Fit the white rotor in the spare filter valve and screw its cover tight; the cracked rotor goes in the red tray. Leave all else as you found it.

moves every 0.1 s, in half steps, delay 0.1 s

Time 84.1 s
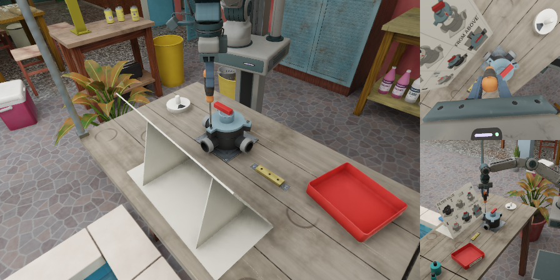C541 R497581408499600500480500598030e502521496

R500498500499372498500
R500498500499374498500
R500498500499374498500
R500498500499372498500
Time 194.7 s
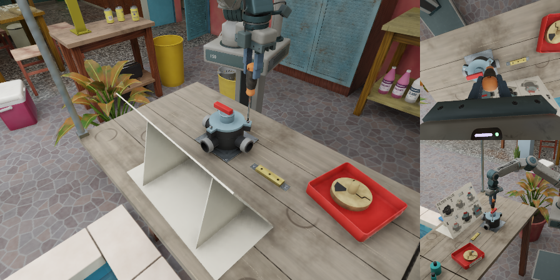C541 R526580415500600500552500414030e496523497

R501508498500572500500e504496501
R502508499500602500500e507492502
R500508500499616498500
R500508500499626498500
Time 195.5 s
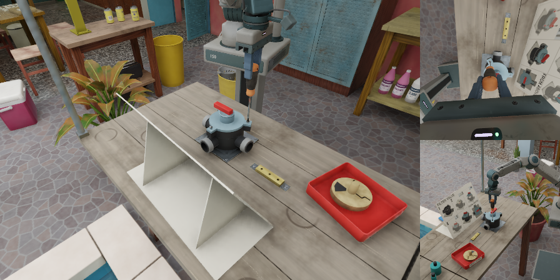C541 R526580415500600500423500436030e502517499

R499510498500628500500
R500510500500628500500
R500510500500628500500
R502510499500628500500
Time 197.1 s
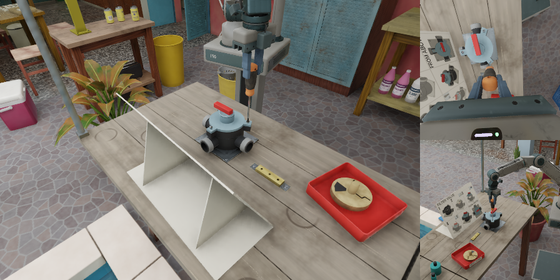C541 R527580415500600499583501556030e519508502

hold
R500494500502480499500
R500476500502456499500
R501464502502420499500
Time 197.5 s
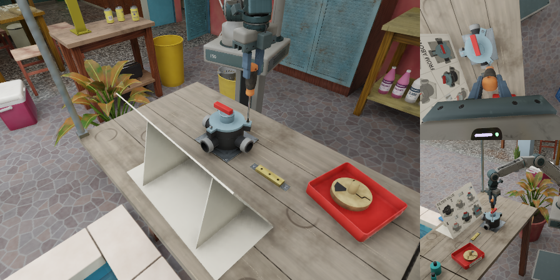C541 R526580415500600500581500559030e519508502

R499464502499392498500
R500478500499376498500e473506499
R498492501500374500500e470510498
R498500501500372500500e472510497
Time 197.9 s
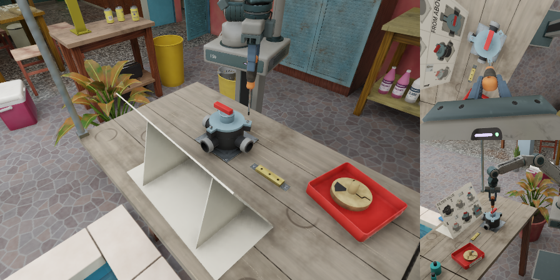C541 R527574415500600500514500599030e514509502

R501500502500372500500
R500500500499374498500
R500500500499374498500
R498498501500374500500
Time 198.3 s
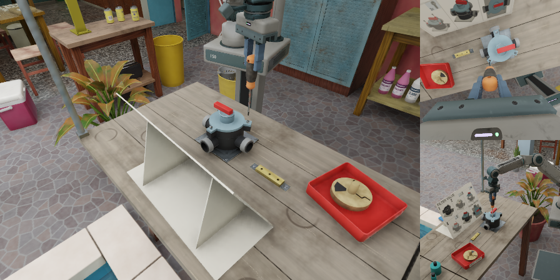C541 R526574415500600500440500580030e511510502

R500498500500372500500e476516494
R502498499500372500500
R498500501500374500500
R500500500500374500500
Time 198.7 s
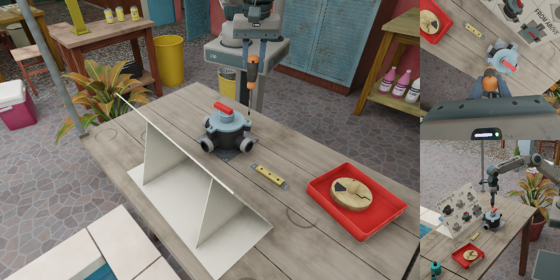C541 R526574415500600500400500492030e505513500

R500498500500372500500e478520494
R500500500500372500500
R498500501500374500500
R501498502500374500500
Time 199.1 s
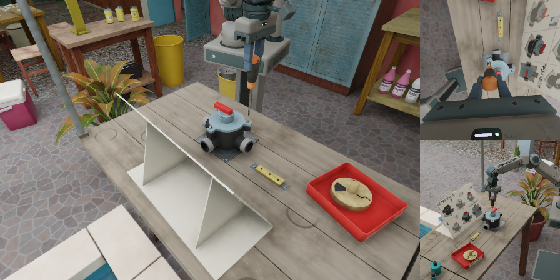C541 R526574415500600500444500417030e501517499

R502498499500374500500e481520493
R502500499499374498500
R500500500499382498500
R500498500500422500500
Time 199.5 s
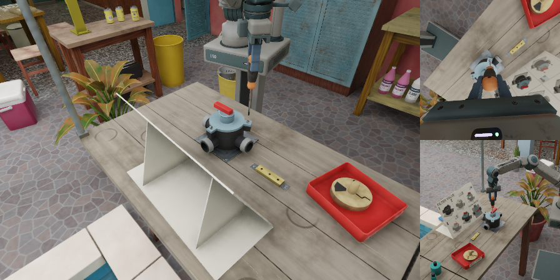C541 R526574415500600500518500402030e498520498

R500498500500468500500
R500498500500494500500
hold
hold
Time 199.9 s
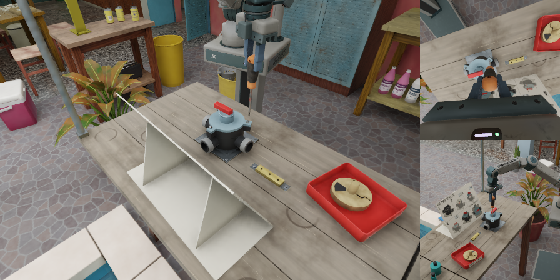C541 R526574415500600500550500414030e497521498

R501500502500500500500
hold
hold
R498510501500472500500
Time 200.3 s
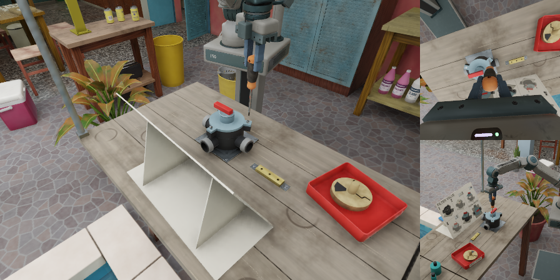C541 R526574415500600500551500414030e497521498

R499524502500446500500
R499528502500446500500e482520497
R498520501500466500500
R500516500500496500500
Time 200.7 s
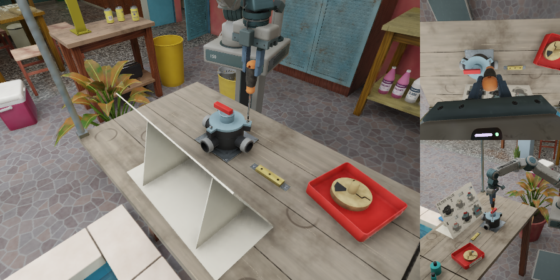C541 R526579415500600500575500434030e495524497

R500516500500528500500
R500510500500568500500
R498510501500600500500
R500508500502620499500e512484505
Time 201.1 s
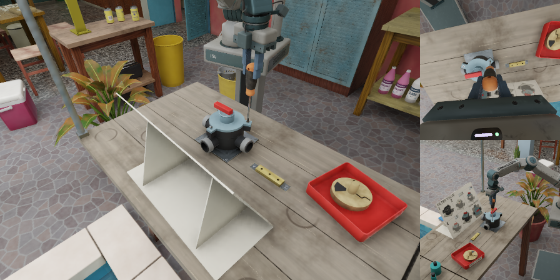C541 R526580415500600500552500415030e495523497

R500508500500626500500e511486503
R500508500502628501500
R500508500502628501500
R500508500501630502500
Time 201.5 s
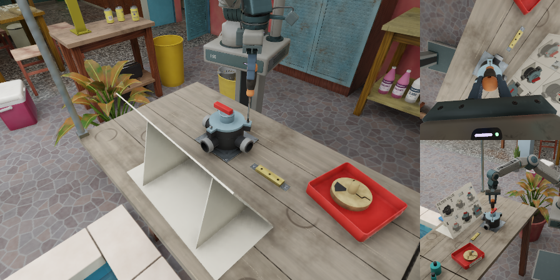C541 R526580415500600500458500409030e499518499

R498508501500630500500e516484504
R498508501500630500500
R498508501502628499500
R500508500502628501500
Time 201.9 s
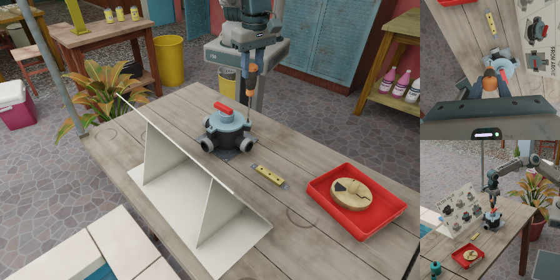C541 R526580415501600500403501477030e503515500

R500508500502628501500
R501508502502630501500e523488502
R499508502502630501500e521488502
R499508502502630501500e523490502
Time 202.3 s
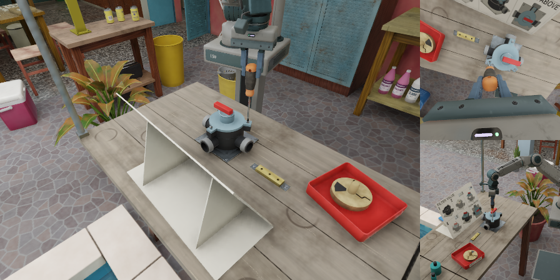C541 R526580415501600499421501561030e508511501

R499508502502630501500e527490501
R501508502502628501500e529492500
R501508502502628501500e529492498
R500508500502630501500e529494498
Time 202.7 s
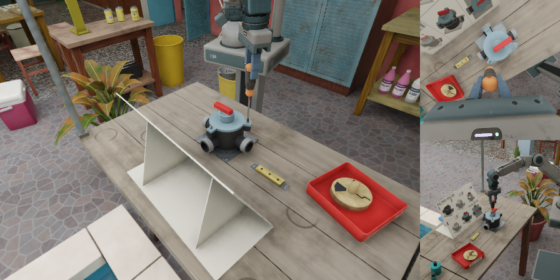C541 R526580415501600499498501600030e513509502

R500508500504630501500e528496496
R499508502502626501500e526496497
R499504502502612501500
R499490502502554501500
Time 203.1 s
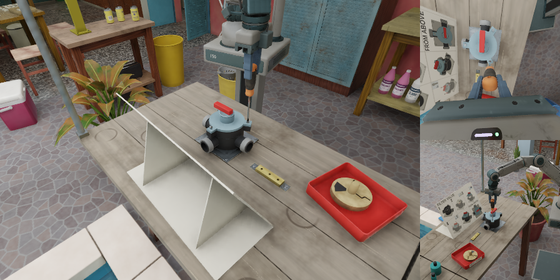C541 R526580415501600499574500567030e518507502

R500476500502488501500
R499464502502428501500
R499466502500394500500
R501480502499378498500
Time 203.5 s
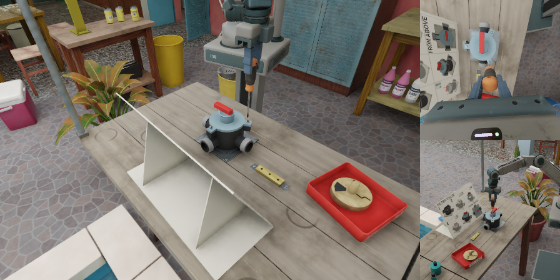C541 R526575415500600500546500589030e517507503

R500492500499374498500
R500500500500372500500e472510495
R498500501500372500500
R498500501499374498500
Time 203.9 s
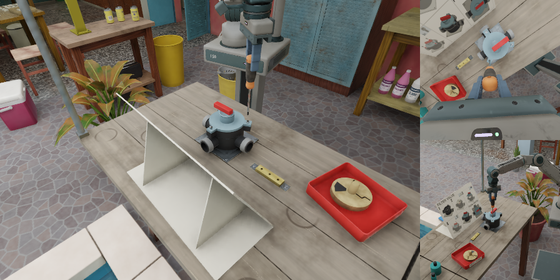C541 R526574415500600500459500591030e512509502

R500498500501374498500
R500498500500374500500
R500498500500372500500e474514497
R498500501500372500500
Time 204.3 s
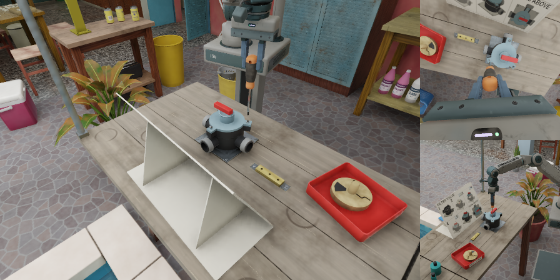C541 R526574415500600500403500526030e508511501

R498500501500374500500
R500500500499374498500
R502498499499372498500e478520494
R500498500500372500500
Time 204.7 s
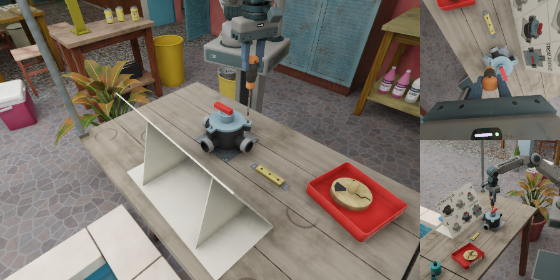C541 R526574415500600500420501440030e503514500

R500500500500374500500
R502498499500374500500
R500498500500374500500e479520493
R500498500499374498500
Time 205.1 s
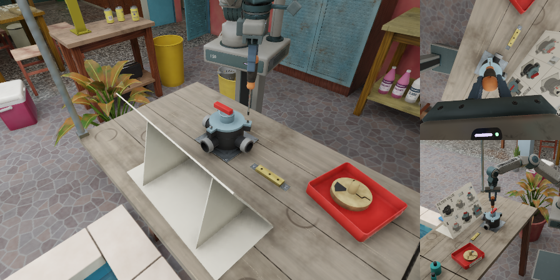C541 R526574415500600501485501401030e501517499

R500500500499382498500
R502500499500422500500
R500500500500468500500
R501498502500494500500
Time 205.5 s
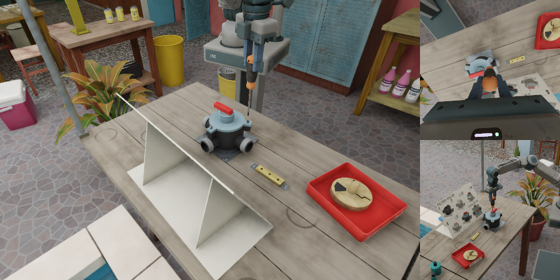C541 R526575415500600501550501414030e498521498

hold
hold
hold
R500512500500466500500
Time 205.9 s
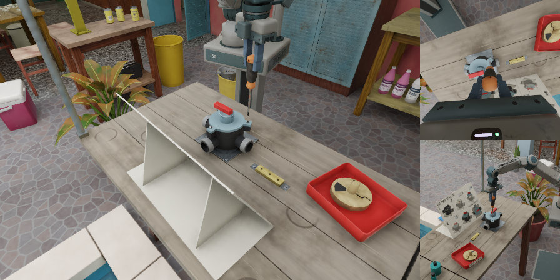C541 R526574415500600501550500414030e497520498

R502524501500438500500
R502528501500438500500e482522495
R501522502499460498500
R499516502499494498500
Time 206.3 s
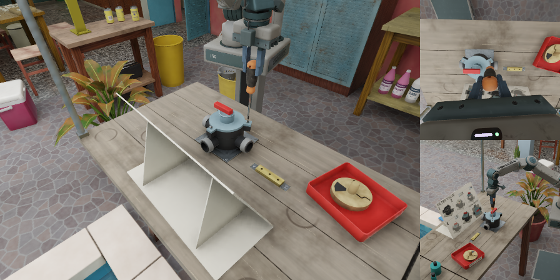C541 R526579415500600501578500438030e494524497

R498514501500528500500
R502514499501572502500
R501514498502606501500
R499514496502624499500e516488504
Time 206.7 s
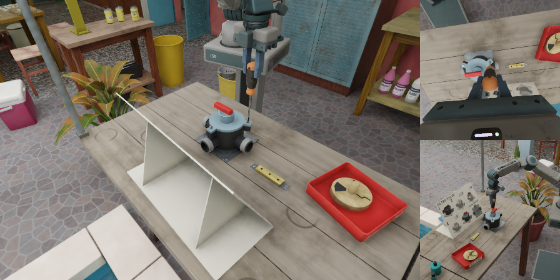C541 R526580415500600500546500411030e496522498

R497514497502628499500e513490503
R498514499501630502500e516486504
R498514499502630501500
R498514499502630501500
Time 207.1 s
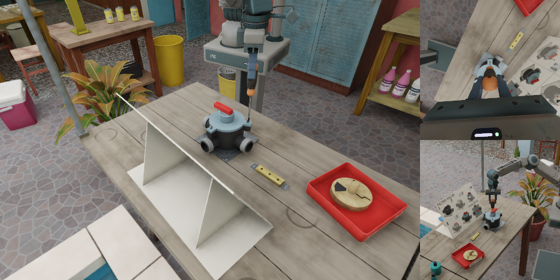C541 R526580415501600500460500408030e499518499

R498514499502630501500
R498514501502630501500
R498514501502630501500e519486503
R498514501502630501500e519490501
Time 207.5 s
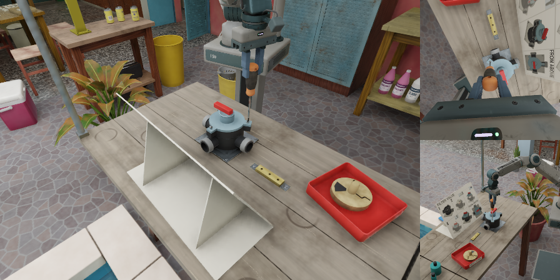C541 R526580415501600499404501474030e504514500

R498514501504630501500e521490500
R499514502502630501500e523488502
R499514502502630501500
R499514502504630501500
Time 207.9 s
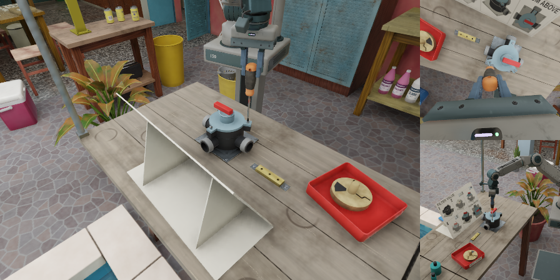C541 R526580415500600499419501559030e508511501

R499514502504630499500
R499512502504630501500
R501512502504630501500e525496499
R501512502504630501500e522496498
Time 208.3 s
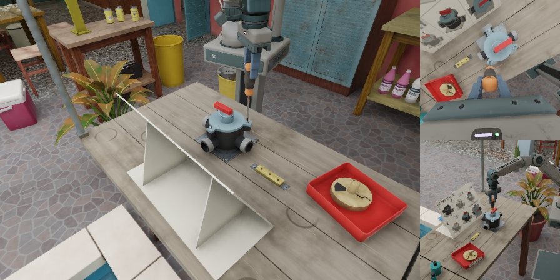C541 R526580415500600499496501600030e514509502

R501512502502630499500e523496500
R501512502502630499500e527496499
R501510502502618501500e526498497
R501496502504560501500
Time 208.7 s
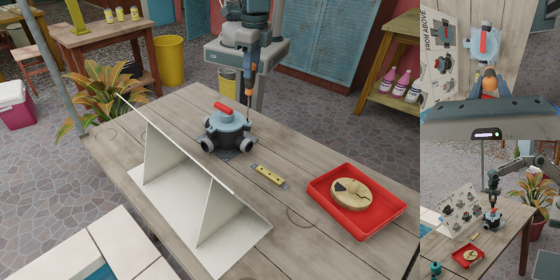C541 R526580415500600499567501574030e517508502

R501482502502492499500
R498468501502430499500
R498466501499394498500
R498480501500378500500
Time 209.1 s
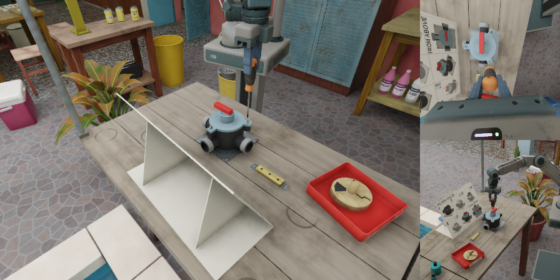C541 R526575415500600500546499589030e517507502

R499492498499374498500
R500498500499372498500
R499498498499372498500e470512496
R499500498500374500500
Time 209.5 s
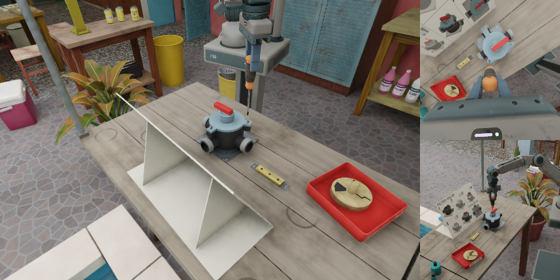C541 R526574415500600500470500595030e514508502

R499500498500374500500
R500500500500372500500
R502498499499372498500
R500500500499374498500e474516495
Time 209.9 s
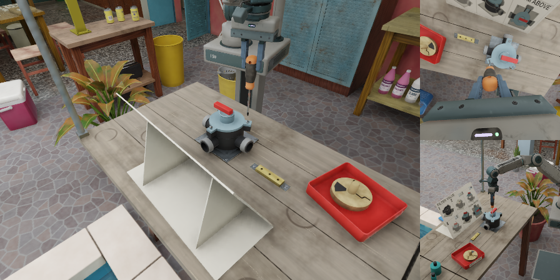C541 R526574415500600500403500525030e508511501

R502498499500374500500
R501500502500372500500
R502498499500372500500
R500500500500374500500e476520494
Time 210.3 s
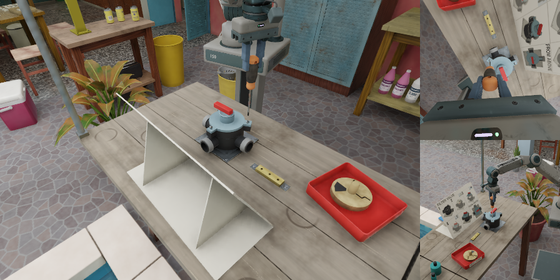C541 R526574415500600501420500440030e504514500

R502500501499374498500
R501498502499372498500
R502498501500372500500
R501498502498374501500
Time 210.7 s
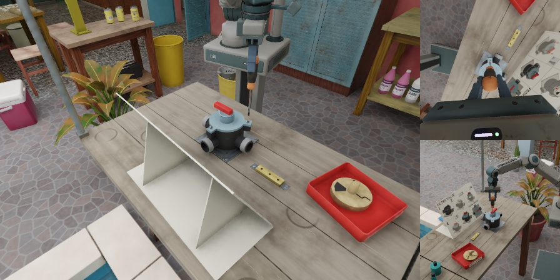C541 R526574415500600500496500400030e500518499

R501500502500384500500
R499498502500424500500e486514496
R500498500500466500500
R500500500
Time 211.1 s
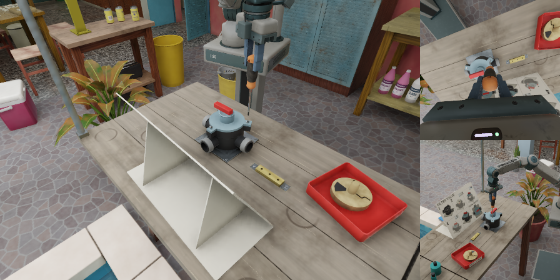C541 R526575415500600500550500414030e497520498

hold
hold
hold
R502512501500464500500
R502524501500432500500
